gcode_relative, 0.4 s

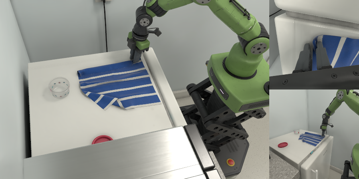R 454 -170 17, 10 0 -99, -35 94 -3, 16. Camera 744 668 882, -22 -59 -78, -96 26 7

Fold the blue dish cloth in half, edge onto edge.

G91 G1 X-10.2 Y-17.3 Z9.5
